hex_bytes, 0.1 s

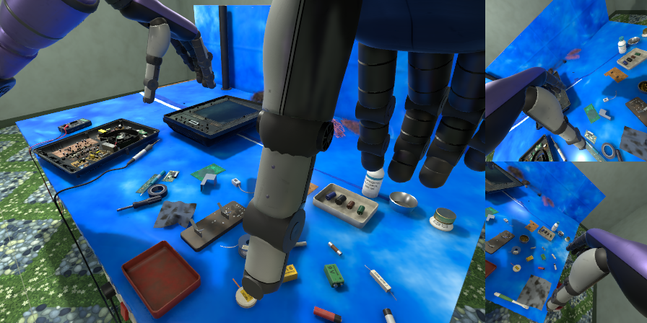R 85 150 189, 0 100 0, 71 0 70, 168, tips 26 -18 216, 37 182 218, 7 183 219, -22 184 213, -49 181 180. L -175 207 759, 0 100 0, -71 0 -70, 168, tips 26 19 216, 37 -182 218, 7 -183 219, -22 -184 213, -49 -181 180. Camera 516, -1 51 86, 100 1 0

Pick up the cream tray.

8048077FA8018048000008008008008008008008008008008008008008008008008027FF7FC7FD804800000800800800800800800800800800800800800800800800
